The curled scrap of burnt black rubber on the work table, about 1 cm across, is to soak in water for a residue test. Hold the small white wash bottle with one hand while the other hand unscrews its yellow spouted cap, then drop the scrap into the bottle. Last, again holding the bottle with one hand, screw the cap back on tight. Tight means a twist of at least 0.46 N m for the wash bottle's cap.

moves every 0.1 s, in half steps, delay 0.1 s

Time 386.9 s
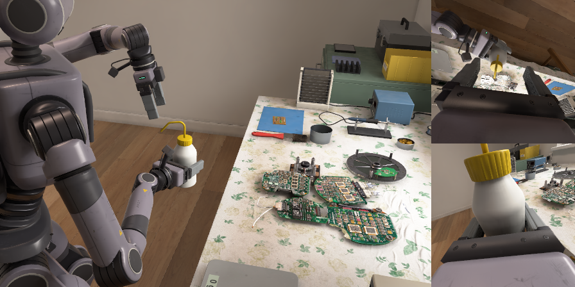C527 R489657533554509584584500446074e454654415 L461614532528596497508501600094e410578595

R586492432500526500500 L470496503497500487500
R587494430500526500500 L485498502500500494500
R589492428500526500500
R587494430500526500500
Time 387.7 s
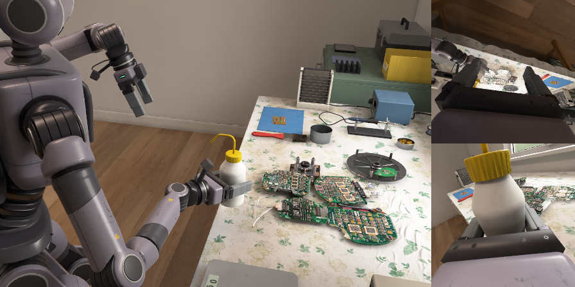C527 R529653500583509556556500417074e457646402 L454613533538592496508501600094e404579600

R585492429500526500500
R585492429500526500500
R585492427500526500500
R583492429500526500500
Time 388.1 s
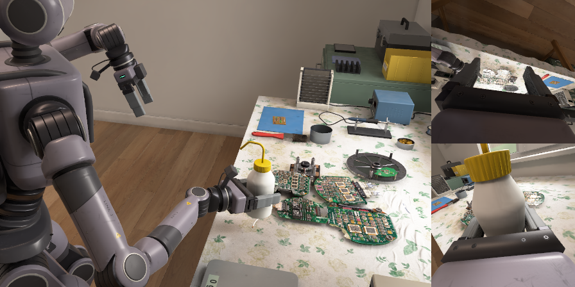C527 R545652486591509540540500408074e460644401 L454613533538592496508501600094e404579600

R582492431500526500500
R574500437500522500500
R563512448500518500500
R547532469500512500500
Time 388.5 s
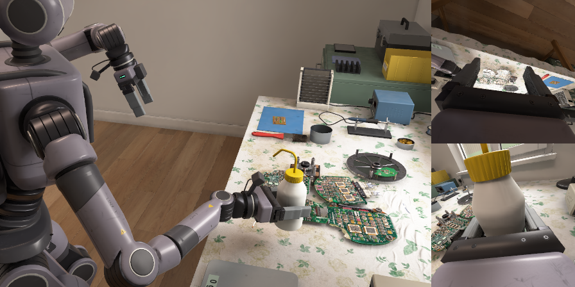C527 R563651471597509523523500403074e464642403 L454613533538592496508501600094e404579600

R530548489500506500500
R517550498
R510542503
R505530503
